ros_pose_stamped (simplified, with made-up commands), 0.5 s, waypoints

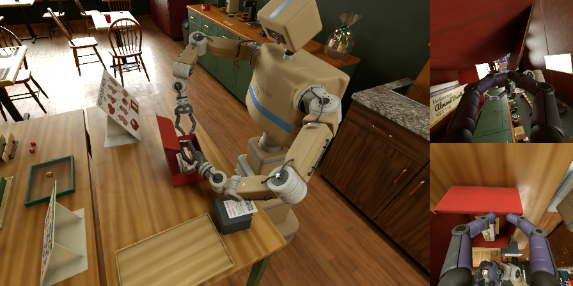R 432 -133 99, 0 42 -91, -100 0 0, 17, tips 0 -17 145, 0 17 146. L 498 61 186, 43 -90 9, -21 0 98, 0, tips 0 19 143, 0 4 138. Base. Camera 589 769 825, -25 -71 -66, -95 31 2
right_pose: {position: {x: 0.4319, y: -0.1329, z: 0.0993}, orientation: {x: -0.691, y: 0.690, z: 0.154, w: 0.151}}
right_gripper: {position: 0.0175}
right_thumb: {thumb_x: 0.0000, thumb_y: -0.0175, thumb_z: 0.1454}
right_index: {index_x: 0.0000, index_y: 0.0166, index_z: 0.1462}
left_pose: {position: {x: 0.4976, y: 0.0613, z: 0.1863}, orientation: {x: 0.668, y: 0.084, z: 0.232, w: 0.702}}
left_gripper: {position: 0.0000}
left_thumb: {thumb_x: 0.0000, thumb_y: 0.0187, thumb_z: 0.1427}
left_index: {index_x: 0.0000, index_y: 0.0037, index_z: 0.1382}
base: {forward: 0.0000, left: 0.0000, turn_left: 0.000}

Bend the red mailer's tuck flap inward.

right_pose: {position: {x: 0.4355, y: -0.1351, z: 0.1134}, orientation: {x: -0.688, y: 0.689, z: 0.161, w: 0.162}}
right_gripper: {position: 0.0258}
right_thumb: {thumb_x: 0.0000, thumb_y: -0.0212, thumb_z: 0.1466}
right_index: {index_x: 0.0000, index_y: 0.0204, index_z: 0.1473}
left_pose: {position: {x: 0.4843, y: 0.0624, z: 0.2001}, orientation: {x: 0.683, y: 0.146, z: 0.183, w: 0.692}}
left_thumb: {thumb_x: 0.0000, thumb_y: 0.0130, thumb_z: 0.1414}
left_index: {index_x: 0.0000, index_y: 0.0006, index_z: 0.1385}
base: {forward: 0.0001, left: -0.0002, turn_left: 0.000}
